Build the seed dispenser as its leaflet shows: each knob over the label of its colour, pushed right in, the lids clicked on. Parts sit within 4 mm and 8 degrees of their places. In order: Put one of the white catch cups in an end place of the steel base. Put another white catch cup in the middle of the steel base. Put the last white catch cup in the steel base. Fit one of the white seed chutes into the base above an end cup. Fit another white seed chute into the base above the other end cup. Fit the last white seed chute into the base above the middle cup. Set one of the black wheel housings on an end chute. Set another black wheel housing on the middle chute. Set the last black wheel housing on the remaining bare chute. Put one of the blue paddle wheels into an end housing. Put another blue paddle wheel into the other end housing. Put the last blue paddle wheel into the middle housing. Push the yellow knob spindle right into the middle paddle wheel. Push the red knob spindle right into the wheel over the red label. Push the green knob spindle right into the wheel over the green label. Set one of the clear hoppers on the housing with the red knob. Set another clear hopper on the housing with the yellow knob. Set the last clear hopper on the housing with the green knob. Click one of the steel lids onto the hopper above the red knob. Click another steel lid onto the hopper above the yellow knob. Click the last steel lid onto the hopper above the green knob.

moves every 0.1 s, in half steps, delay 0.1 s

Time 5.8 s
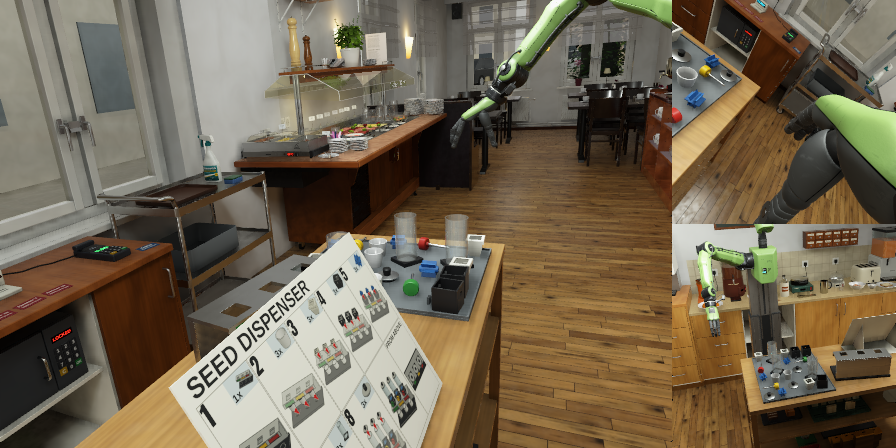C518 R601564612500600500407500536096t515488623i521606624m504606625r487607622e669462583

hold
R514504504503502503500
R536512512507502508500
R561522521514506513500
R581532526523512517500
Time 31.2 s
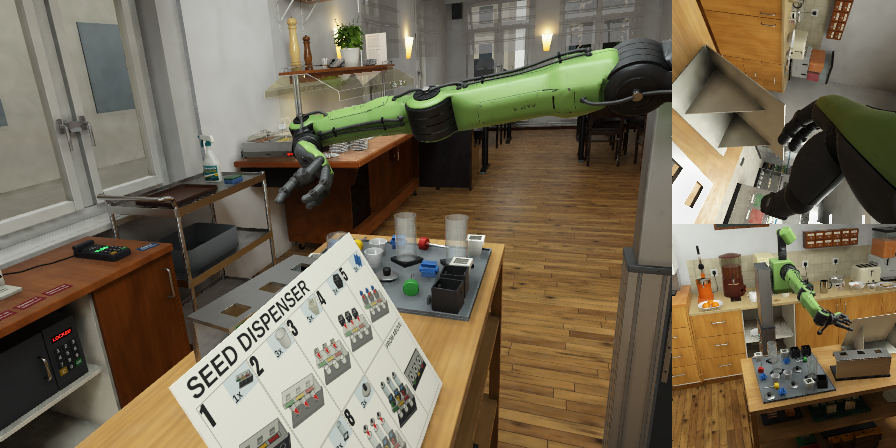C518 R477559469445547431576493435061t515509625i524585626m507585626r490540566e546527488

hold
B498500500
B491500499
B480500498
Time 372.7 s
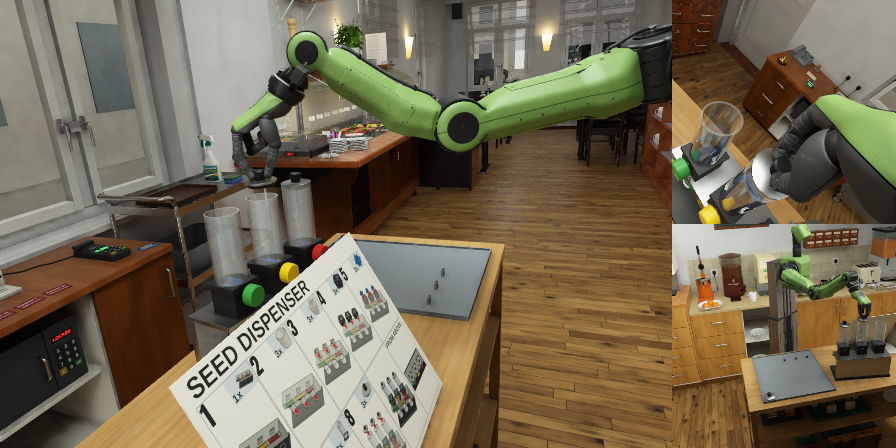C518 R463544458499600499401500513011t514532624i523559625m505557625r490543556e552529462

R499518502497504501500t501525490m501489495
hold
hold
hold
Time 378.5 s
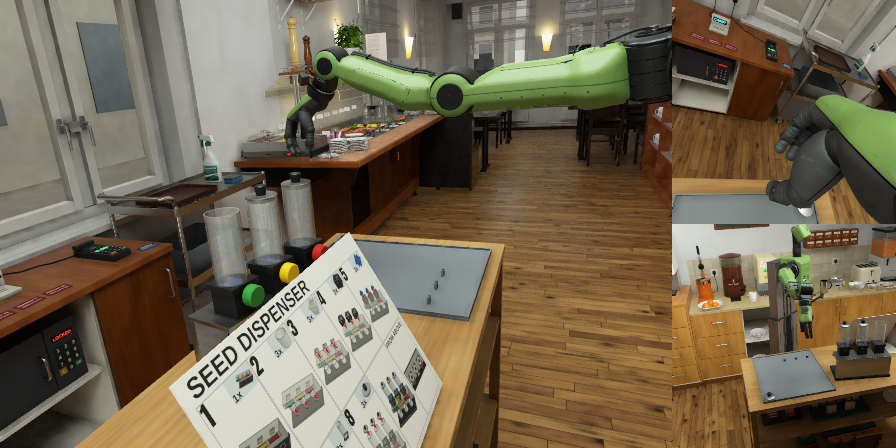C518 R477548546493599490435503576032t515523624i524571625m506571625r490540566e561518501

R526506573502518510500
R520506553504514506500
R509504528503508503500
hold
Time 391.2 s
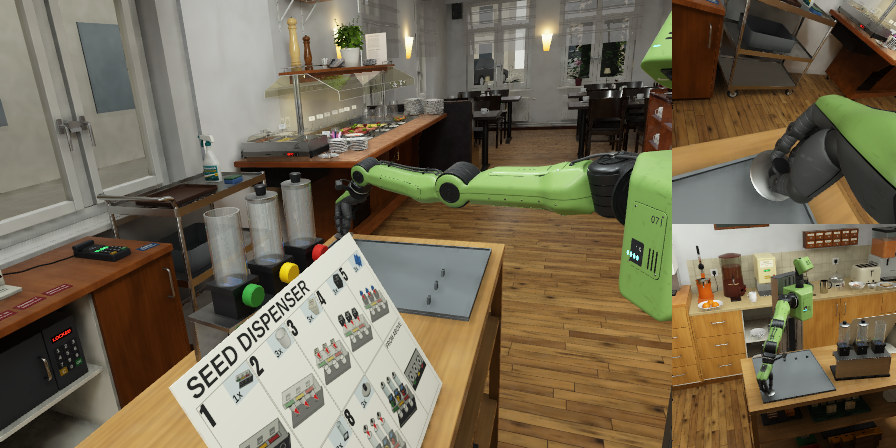C518 R497617596487599495463500593010t515530624i525557626m505553624r490540561e569573527

R490406482498494505500t501519494m500493496r500501497
R486412469496490505500
R475406458496486505500
R469404442494480504500r500501498
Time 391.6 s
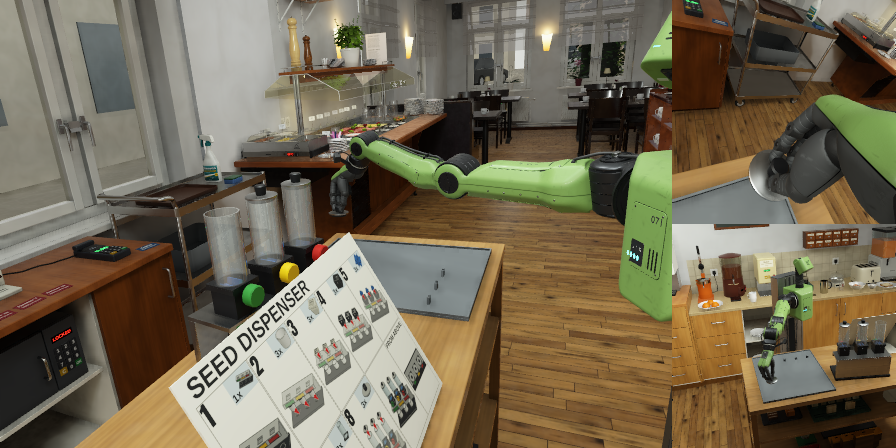C518 R495597592484598492458500591010t515530624i526556626m506553625r490541558e569568527

R465400431493476506500
R465398427495474506500
R468400426497474507500
R469400424498474508500
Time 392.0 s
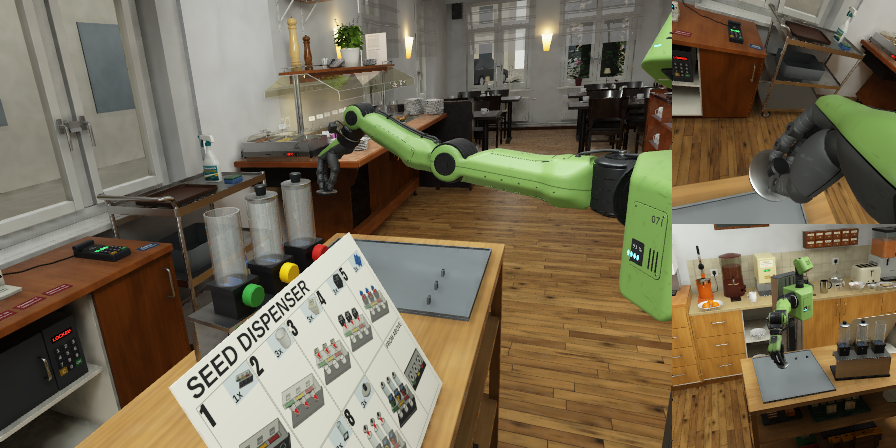C518 R487574575482597485442501581010t515530624i526556626m506553625r490542556e564555522

R471400425500474509500
R471400423502474510500
R476400423504474511500i495485494m500493497r500501500
R480408429504478511500
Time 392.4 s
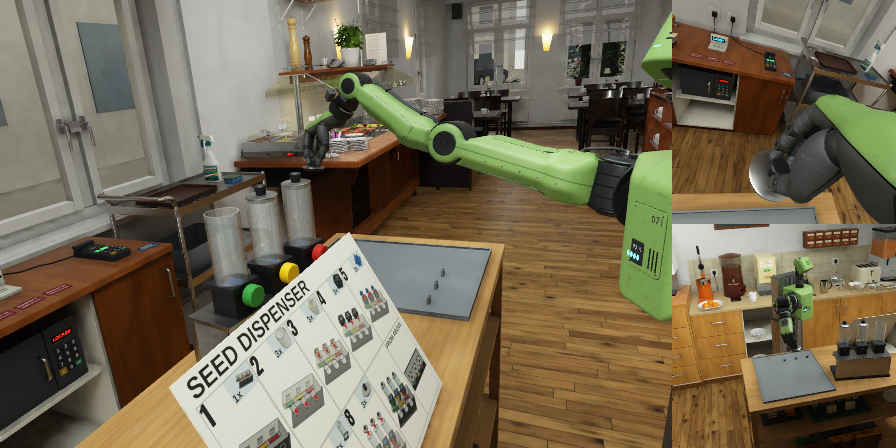C518 R481556562479596483429497571010t515530624i526556626m506553625r490542556e563546517

R483420437507480510500
R486438449505484509500
R489454462504488506500
R494474480503494503500
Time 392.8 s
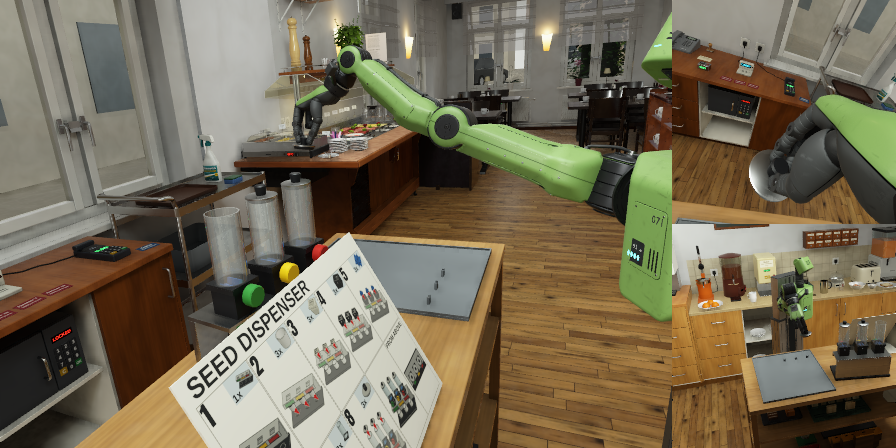C518 R477540549475595484421489560010t515530624i524557626m506553625r490543556e562536510

hold
hold
hold
hold
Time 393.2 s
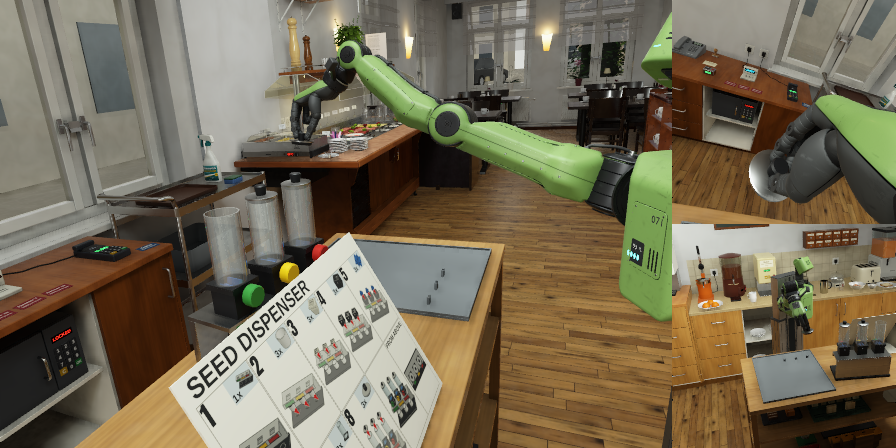C518 R477539548474595485420488559010t515530624i524557626m506553625r490543556e562535510

B500500507
B500500519
R499500497 B500500535
R496500494i496483493m500494497 B500500548
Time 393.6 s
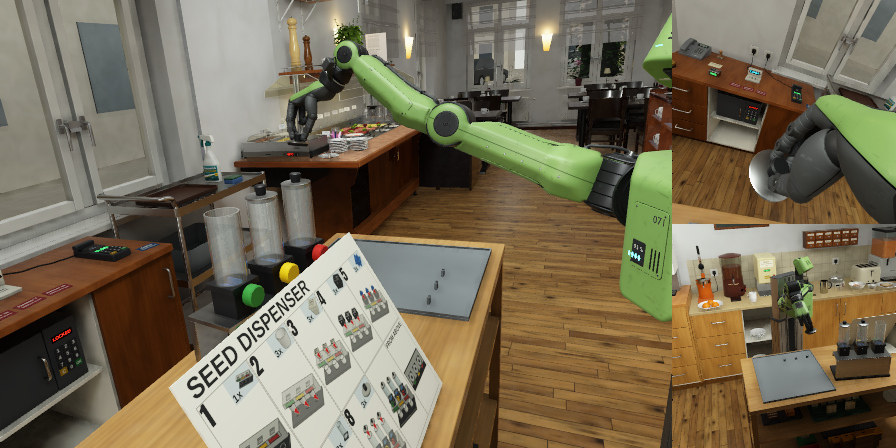C518 R473538543475595483418488556010t515530624i524557626m506553625r490543556e560535508

R497500492 B500500559
R498500495 B500500567
B500500573
R501498498 B500500577
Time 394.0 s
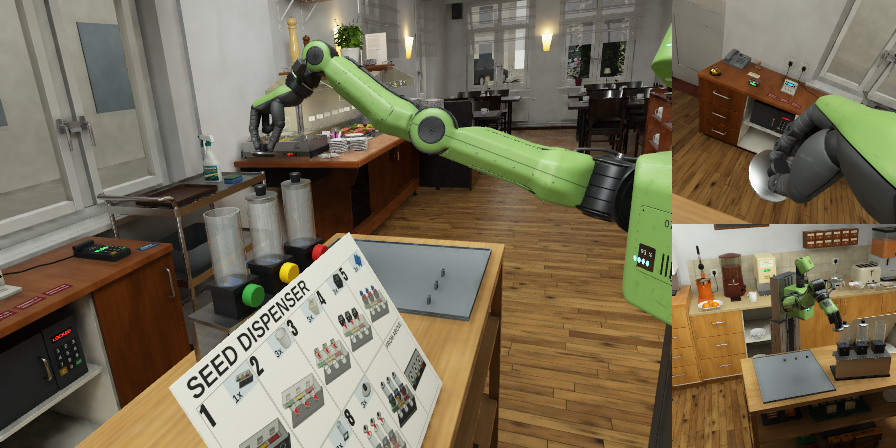C518 R453539503479595479408488538010t515529624i525556626m506553625r490543556e545535486

B500500578
B500500576
B500500571
B500500564
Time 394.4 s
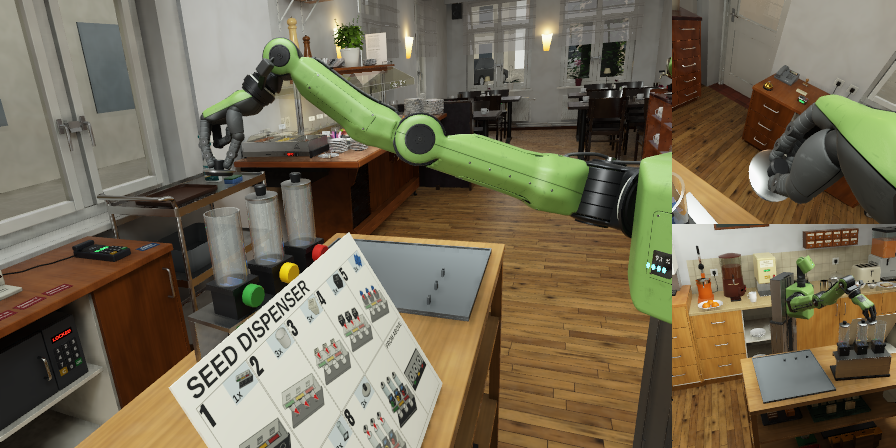C518 R442539463483595475403488520010t515529624i525556626m506553625r490543556e536536468

B500500554
B500500542
R500498504 B500500528
B500500514
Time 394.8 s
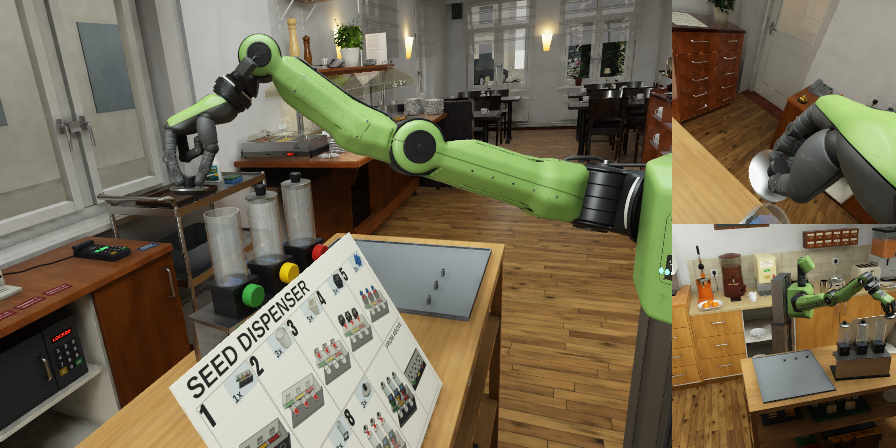C518 R439539433487595473401488505010t515529624i525556626m506553625r490543556e531536449

R499498506
hold
hold
hold
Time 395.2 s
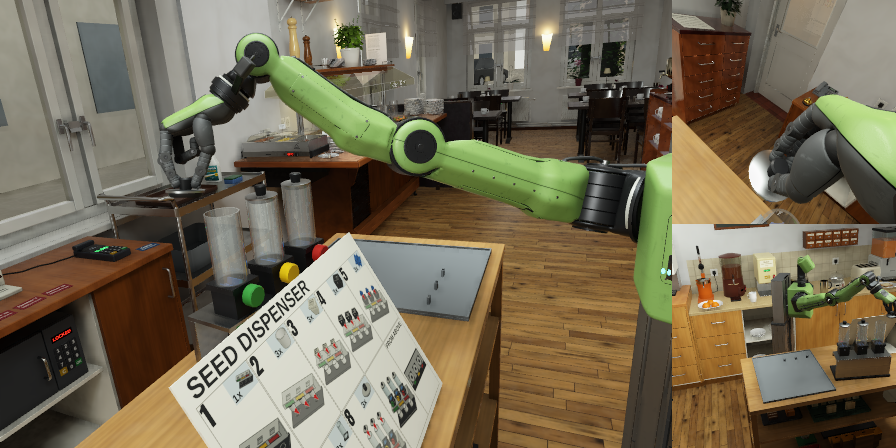C518 R439538431487595473401488504010t515529624i525556626m506553625r490543556e530535446

R510504507505498498500
R522510519513496495500
R531514528517492492500
R536516527519492491500
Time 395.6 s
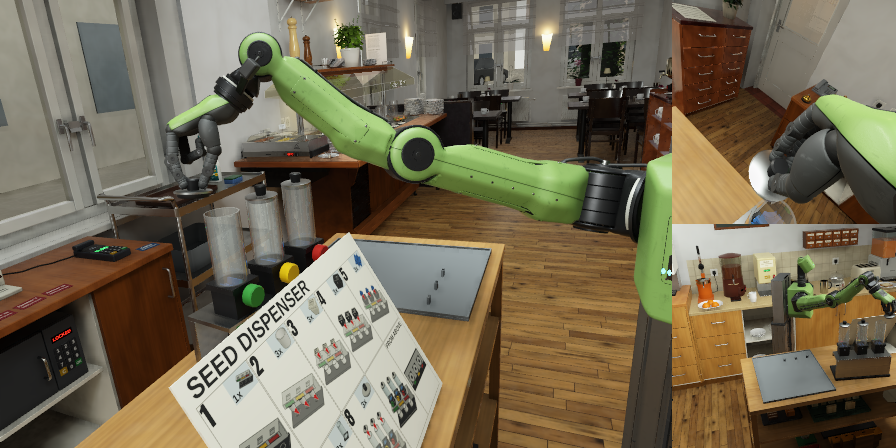C518 R443540434491598480400491501010t515529624i525556626m506553625r490543556e529540446

R537516524519492493500t501522493i495481492m500493497
R532514517514494493500t501521493i495482492m500494497
R518508508509496495500t502520494
R507502503t505520494
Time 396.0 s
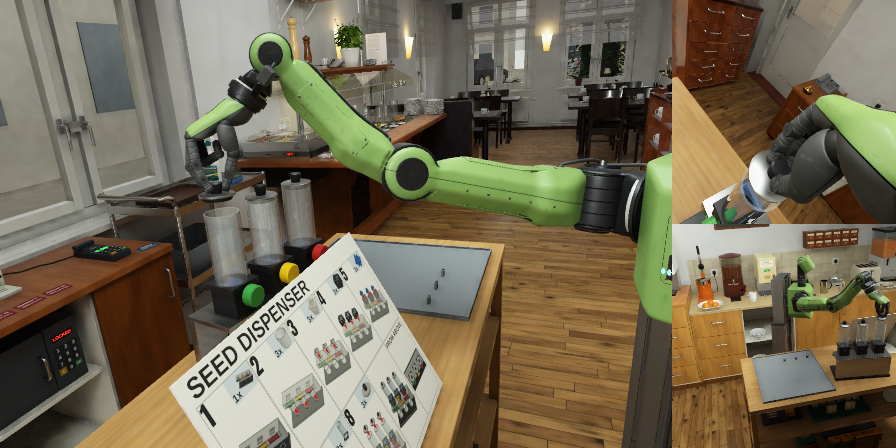C518 R449543438496599489400495496009t512529624i528553625m507554625r490543556e527545447

hold
Rt506521494
R501500498t506522493m499492496
R499508497502498496500
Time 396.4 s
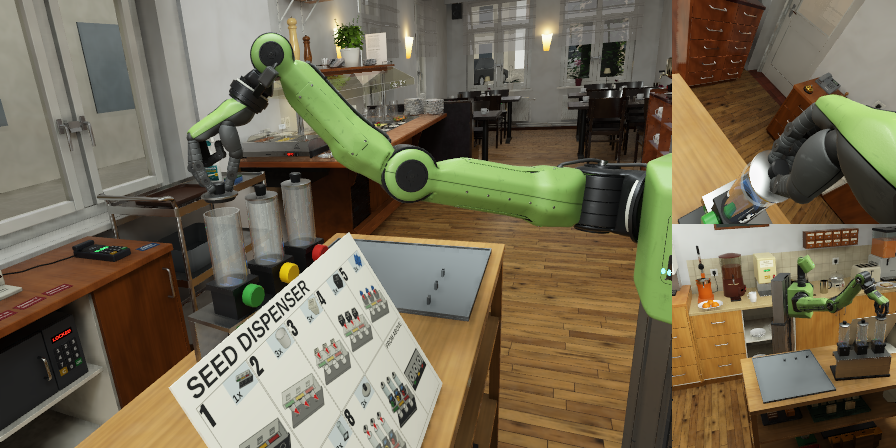C518 R449543438496599490400496495010t513529624i526554625m507554625r490543556e527546447

R498518495502494495500t507523492i493483492
R498518495502496495500
R499514497502502496500t507525492m500491496
R500508500i491482491
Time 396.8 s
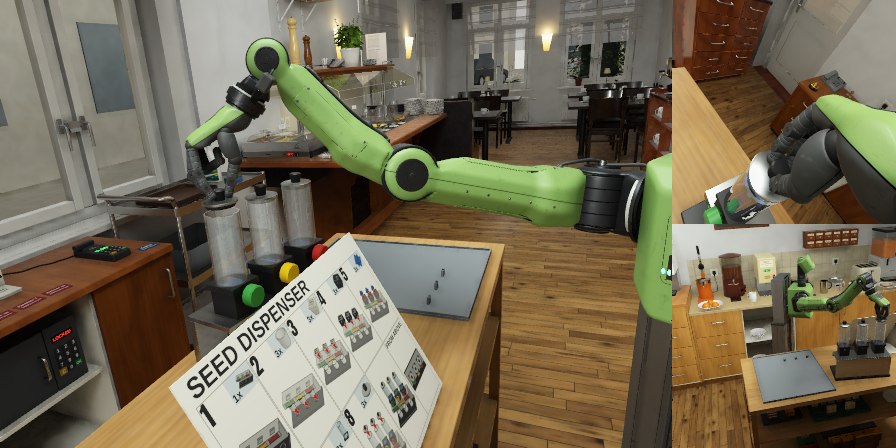C518 R449546437500600491400499493009t514529624i528553625m506554625r490543556e527546446

Rt507526491m499491495
hold
hold
R500502500t508528490i492481490m500491495
